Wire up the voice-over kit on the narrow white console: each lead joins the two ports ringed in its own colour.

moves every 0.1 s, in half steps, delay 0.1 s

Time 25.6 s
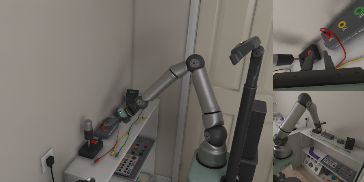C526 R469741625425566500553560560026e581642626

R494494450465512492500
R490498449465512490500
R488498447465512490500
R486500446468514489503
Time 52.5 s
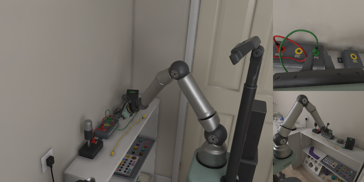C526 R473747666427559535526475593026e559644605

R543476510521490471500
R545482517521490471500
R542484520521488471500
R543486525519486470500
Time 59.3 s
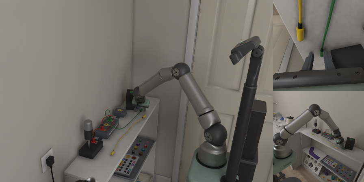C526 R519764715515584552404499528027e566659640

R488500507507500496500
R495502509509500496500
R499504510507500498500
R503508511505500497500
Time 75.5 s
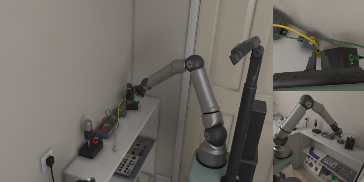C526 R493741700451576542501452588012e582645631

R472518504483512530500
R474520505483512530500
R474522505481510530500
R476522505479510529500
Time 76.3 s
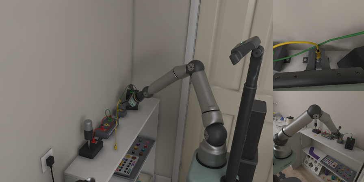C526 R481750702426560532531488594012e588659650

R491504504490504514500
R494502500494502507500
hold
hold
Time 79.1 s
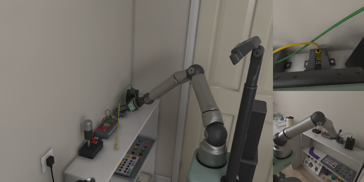C526 R479756702419551530535500594012e590668658

hold
R498500501
hold
R498498501
hold
hold
R498498501502500501514
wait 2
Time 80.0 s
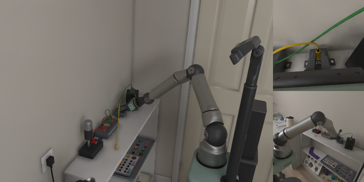C526 R479756702419551530535500594012e590668657

hold
hold
hold
hold
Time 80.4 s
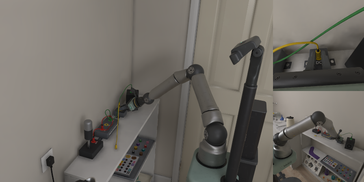C526 R479756703419551530535499594026e590668657

hold
R504496499496500499500
R510490495491502495500
R519482491484506491500
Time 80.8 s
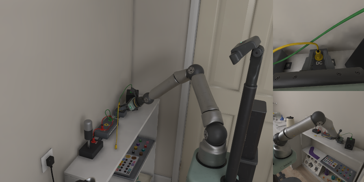C526 R479755702419551530535500594026e591668658

R526472482477508487500
R534468476473510484500
R536468469471512483500
R533474459470514483500
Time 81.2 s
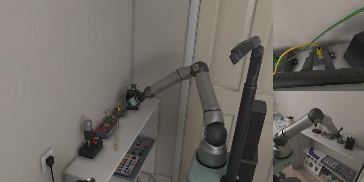C526 R485750699426563525541512590026e596661654

R532478455470516483500
R526484447471518483500
R520488439472518482500
R511490432472518482500
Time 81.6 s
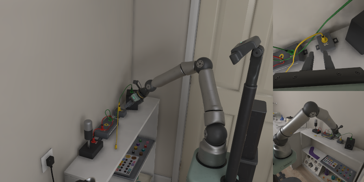C526 R492745689438577518554525580026e598652645

R507492425471518483500
R499492416471518483503
R494494413471520483500
R488496411473520484500
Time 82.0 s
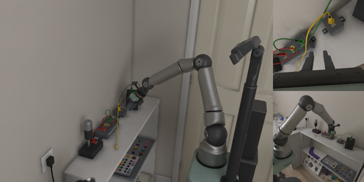C526 R493742672451587508568533565026e593644636

R485498408473520484500e469488470
R483502408474520482500e469494479
R483506408471520483500
R480508409471520483500
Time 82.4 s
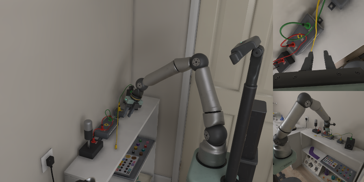C526 R491742652463593496582534546029e586641628

R479510413471518483500
R476514416473518484500
R477518422474520482500
R475520428472518482500
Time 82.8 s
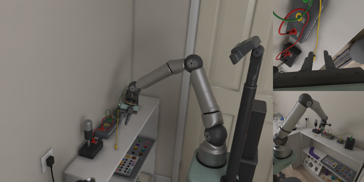C526 R486744632473595481592531526029e578643626

R475524436472518482500
R478528446472516482500
R482530453473516480500e461542528
R487530465474516480500
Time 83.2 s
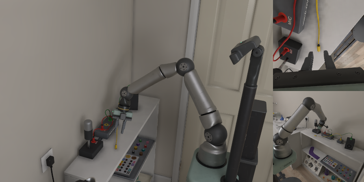C526 R481750617484592464598520507029e567649628

R489530472476514481500
R493526481480510482500
R496520491485506485500
R500512494490504491500
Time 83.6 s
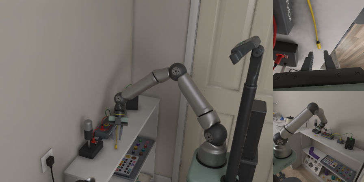C526 R479756611493586450600504494029e560658634

hold
hold
hold
R499504498500500500495
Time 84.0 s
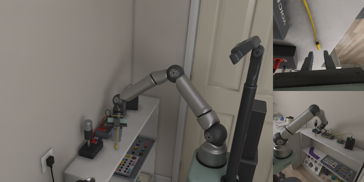C526 R478758610496584446600500492029e558661635

R498510493
R498516491
R500520492499502502500
R500524494
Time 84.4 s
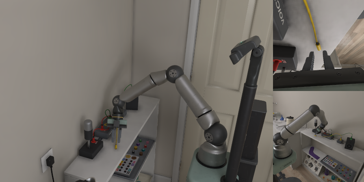C526 R478760609496584446600500492024e557662635

R499524498
R500520500
R500514500
R500510500
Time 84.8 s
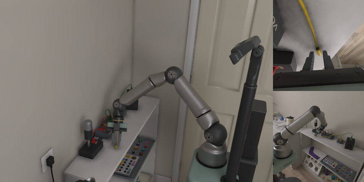C526 R478764608495584446600501491024e556664636

R500506500
hold
R500500500500500500476
hold
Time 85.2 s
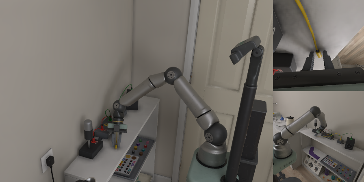C526 R478766608495584446600501491024e555665636

hold
hold
R500498500502500501500
R500494500506498500500
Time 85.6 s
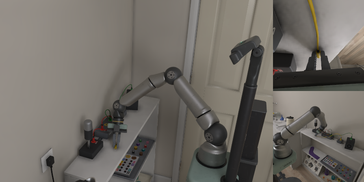C526 R478766608495584446600501491012e555665636

R500486500513498499500
R501476504523498498500
R504466509530496498500
R502460513534492497500
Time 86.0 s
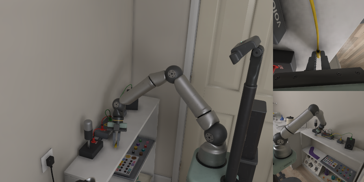C526 R478763609496589455600501493012e555659631

R505458520537490496500
R505456526537488496500
R505456533534486497500e510472459
R502458538532486497500
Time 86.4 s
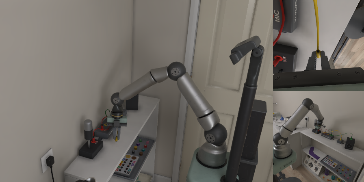C526 R479754613500598480600500500012e557650617

R500462542532484497500
R499466541534482499500
R496468544533480501500
R493474546530478503500
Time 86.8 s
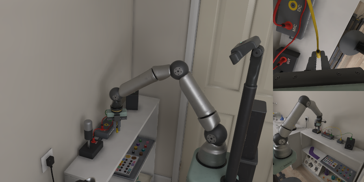C526 R479745622502600505599497512012e558645610

R489480547529478502500
R489486547528478504500
R484490547529478508500
R485496546528476510500
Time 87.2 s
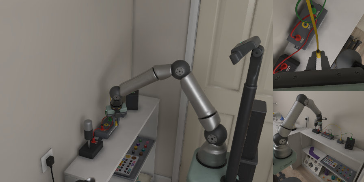C526 R477740632497596527596495528012e559643606

R482504543526476512500
R478512541525478514500
R473518536527480516500
R471522529526480518500
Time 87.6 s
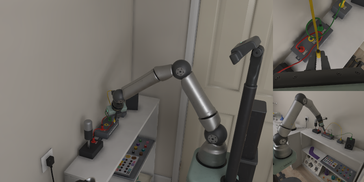C526 R473741642482588544590496544012e559642604

R470524525526480518500e480508482
R472524523526482520500
R472522523525484522500
R476516520525486522500
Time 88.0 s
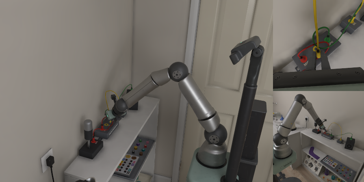C526 R466746649463574556583498556012e555644599

R480512519524488519500
R483506516518492516500
R488504511513496512500
R494500505506498508500
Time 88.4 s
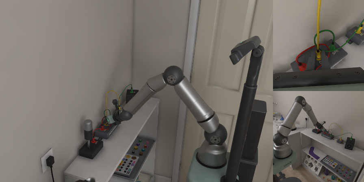C526 R462749653449558564578500563012e549648596

R498500501501498502500
hold
R500500500
hold
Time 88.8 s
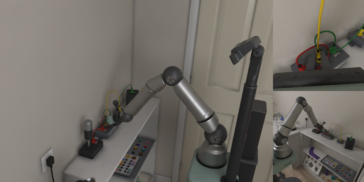C526 R461749653446554564577500564012e548649597

hold
hold
R500502500
R500504500502500499500
R500508500
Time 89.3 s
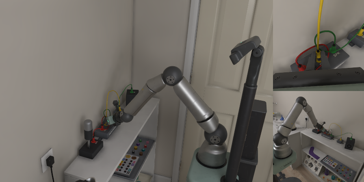C526 R461749653446554564577500564012e548649597

R500508500
R500510500
R500510500
R500512500
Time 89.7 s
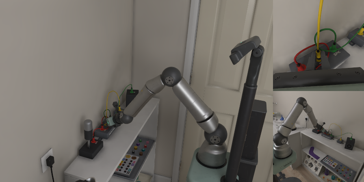C526 R461751653446554565577499564012e547650598

R500512500
R500516500
R500522500
R500526500
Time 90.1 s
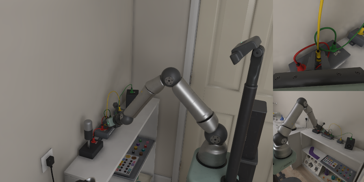C526 R461752653446552566577499564012e546650598

R500532500
R499530502
R500532500
R500530500
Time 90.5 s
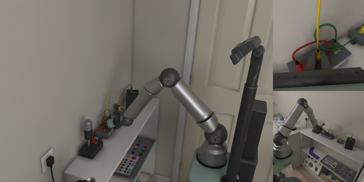C526 R461754653445551566577499564012e545652599

R500534500
R500538500
R498502501498500499500
hold
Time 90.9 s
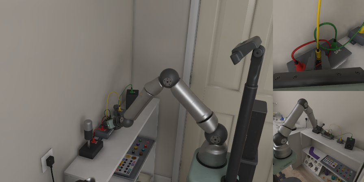C526 R461754653445550567577500564012e544652599

hold
R498498501500500500500
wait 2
R498502501
R498506501
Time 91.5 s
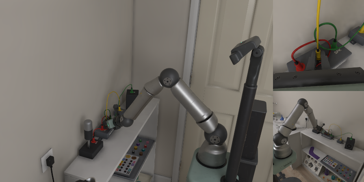C526 R461754653445551566577499564012e545652599

R498510501
R498516501
R498520501
R498526501
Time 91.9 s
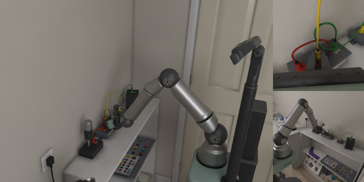C526 R461754653445550567577500564012e545652599

R498530501
R498536501
R498504501498500499500
R498502501495500494500
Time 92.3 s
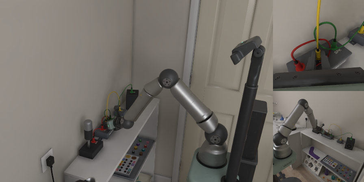C526 R461755653444547568577500564012e544653600

hold
hold
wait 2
R498504499
R498508499498498499500
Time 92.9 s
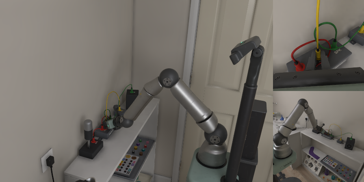C526 R461754653445550567577499563012e545653600

R498512499
R498518499
R498522499
R498528499
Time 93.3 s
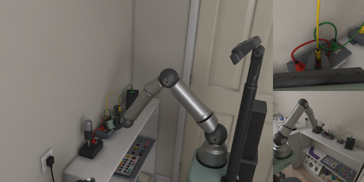C526 R461755653444549567577500564012e544653600

R498532499
R498536499
R498504501500500500500
R498502501
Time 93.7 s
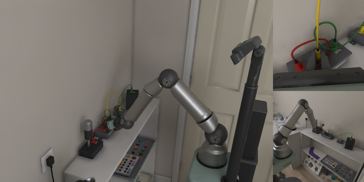C526 R461755653444547568577500564012e544654600

hold
hold
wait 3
R498506501
R498512501
